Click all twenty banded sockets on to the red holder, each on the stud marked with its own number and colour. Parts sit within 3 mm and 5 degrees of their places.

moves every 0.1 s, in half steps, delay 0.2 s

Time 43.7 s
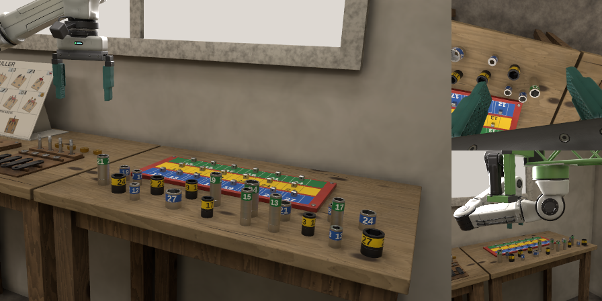C513 R424528490500600500400500503094e350505502

hold
R500494500
R500480500e500480500
R500462500e500464500
R500454500e500454500
R501456498e500458500
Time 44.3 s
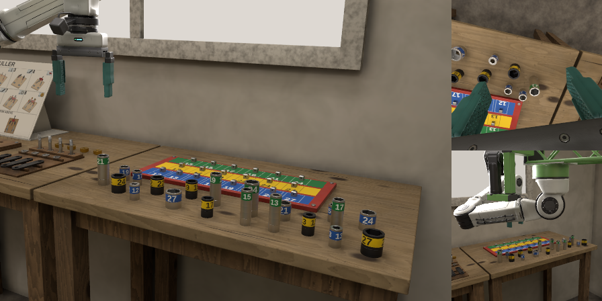C513 R424524490500600500400500503094e350500502

R501466498e498464499
R500482500
hold
hold
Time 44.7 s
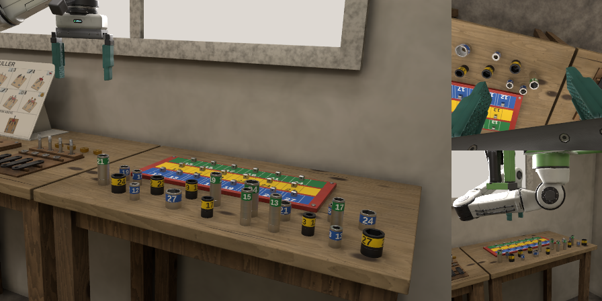C513 R424517490500600500400500503094e350493502

hold
hold
hold
B503498495
B509493484
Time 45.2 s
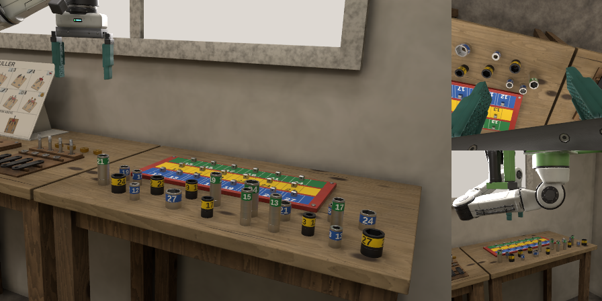C513 R424517490500600500400500503094e350493502

B516488471
B522483461
B527479452
B530475445
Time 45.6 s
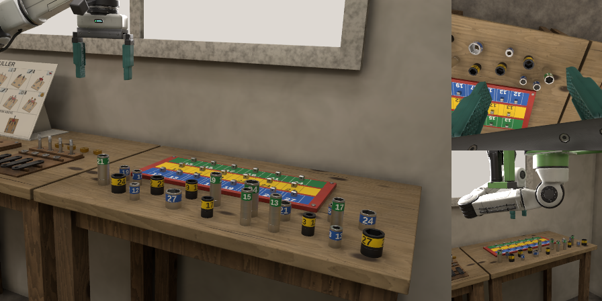C513 R446517492500600500401500513094e369493510

B532473441
B532474441
B530475443
B528477448
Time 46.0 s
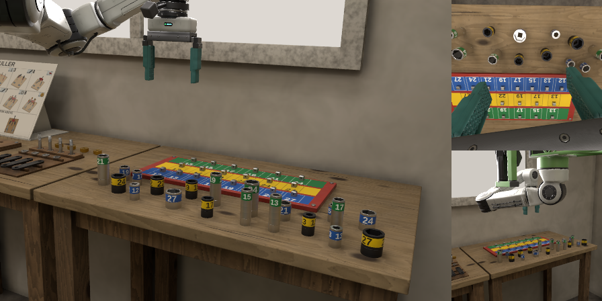C513 R481517491500600500404500528094e413493522

B524481457
B518486468
B511492480
B504497491
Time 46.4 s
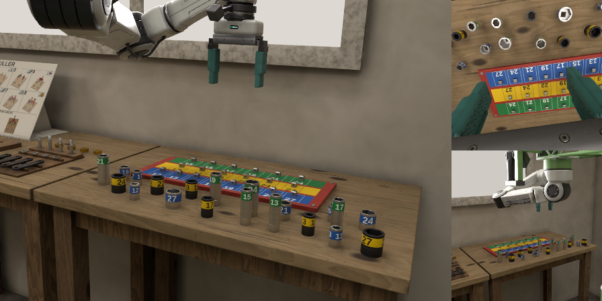C513 R512517485500600500409500542094e447493526

hold
hold
hold
hold
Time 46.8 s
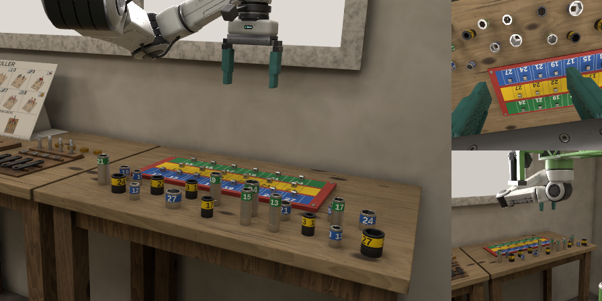C513 R514517485500600500409500542094e451493525

hold
E510506
E535521
E564539
E583550
E582550
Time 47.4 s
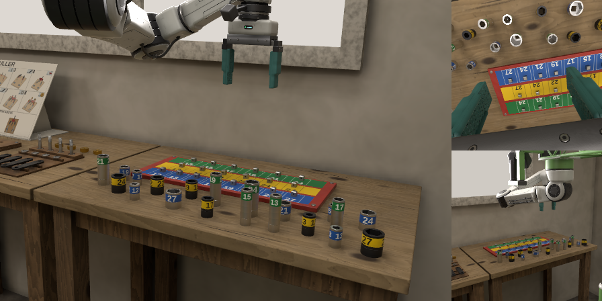C513 R514517485500600500409500542094e451493526

E560536
hold
hold
hold
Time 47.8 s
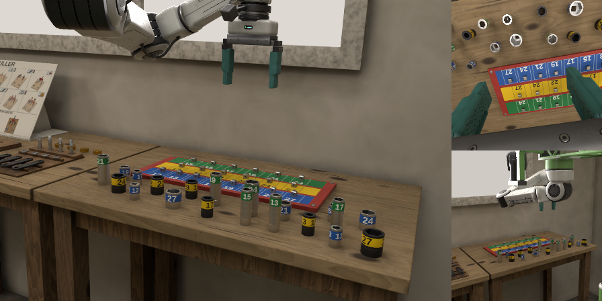C513 R514517485500600500409500542094e451493526

hold
hold
hold
R493530506492500504460e471502502
R486562514486500508460e447498504
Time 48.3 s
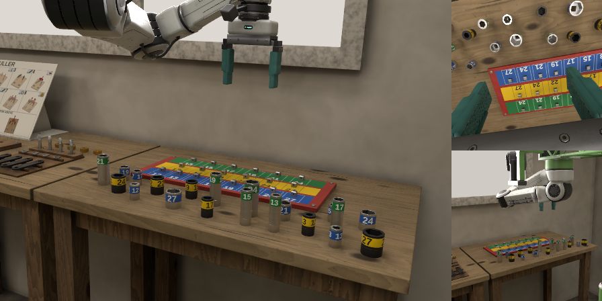C513 R514517485500600500409500542094e451493526

R480580525482500508460e435494502
R479584528480500508500e436488500
R475580531480500508500e441496497
R475572533482500508460e455516494
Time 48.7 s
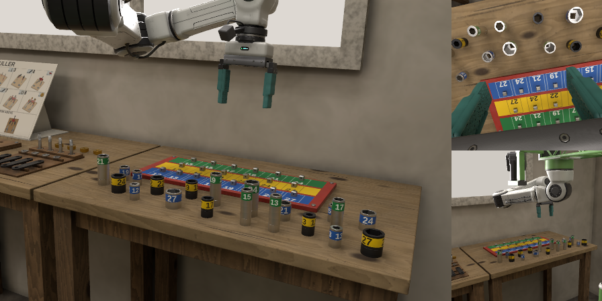C513 R510532489494599488409500542086e438492526

R477560532485500507466
R481548527487500506500
R488526515
hold
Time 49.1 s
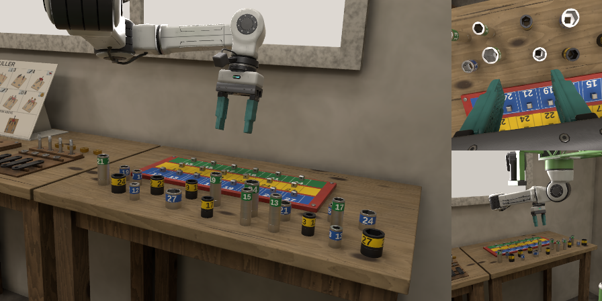C513 R505546496489596476409500542050e431497524

hold
hold
hold
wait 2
R503498499
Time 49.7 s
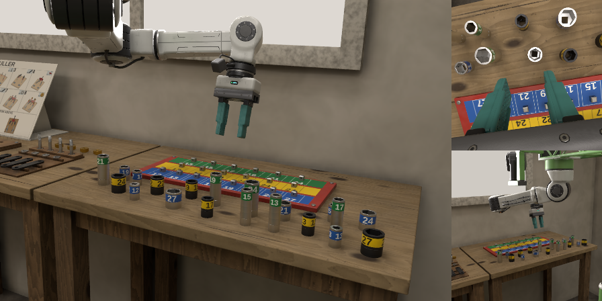C513 R505547496488596476409500543043e430498524

hold
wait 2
R483526487508500496500
R469556475518500492500
R465574474523500489500
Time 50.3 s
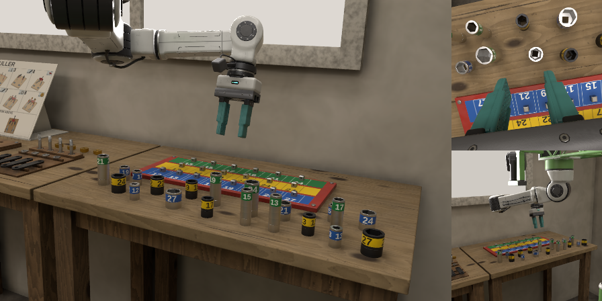C513 R504549495489597478409500542043e429499524

R471580481524500488500e458530482
R481580487521500489500
R491572495519500490500
R498560499513500494500
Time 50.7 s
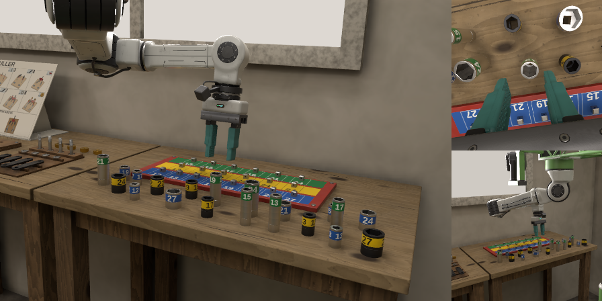C513 R498564491497600493409500542043e420506520

R500546500
R500526500
hold
hold
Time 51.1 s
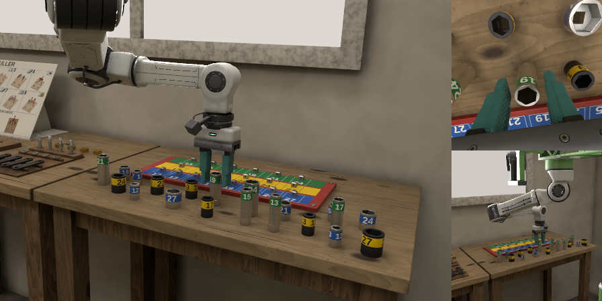C513 R497576491500600500409500542043e419511518

R500498500500500500460
R500500500500500500460
R500500500500500500460
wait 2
R500498500500500500467
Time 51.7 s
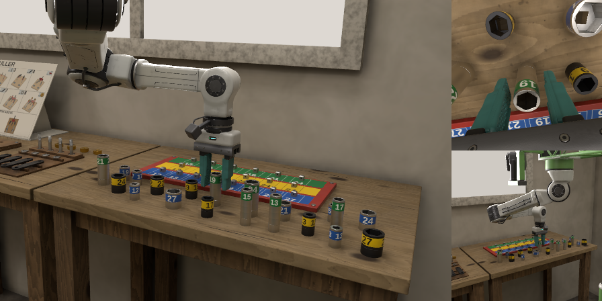C513 R497576491500600500409500542037e419511518

hold
hold
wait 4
R501474503500498500500
R504450508500496500500e504470512
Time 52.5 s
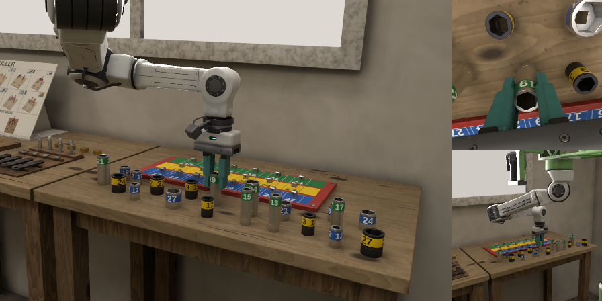C513 R497576491500600500409500542026e419511518

R516448536500494500500
R529460564500492500500
R538476582500488500500
R541490590500488500500
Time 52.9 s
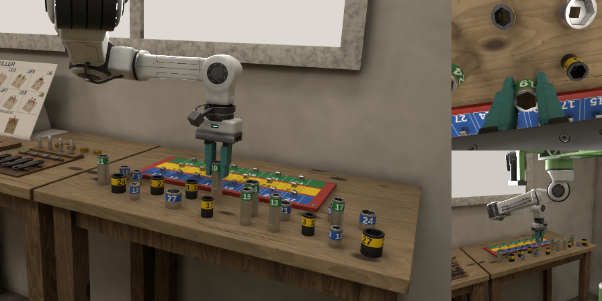C513 R500568497500600500408500539026e421505520

R542498593500490500500e530484511
R544498593502490501500
R542496593503488499500
R542496593503488499500
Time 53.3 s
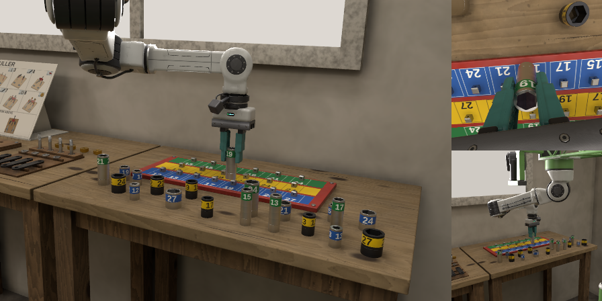C513 R509566516500600499405500532026e428502523

R542498594503490499500e546486509
R542498593500490500500e552482509
R539496585500490500500
R536498575503490499500
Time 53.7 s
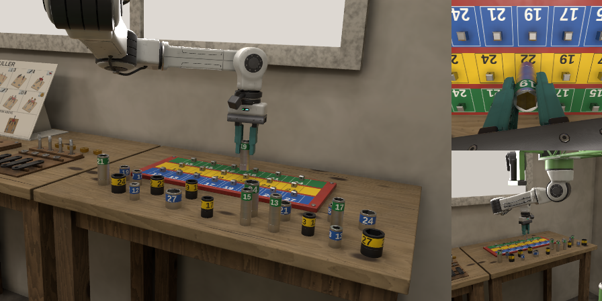C513 R518565536500600500403500524026e438500524

R527506559503492499500
R517514540
R509512521502498501500
hold
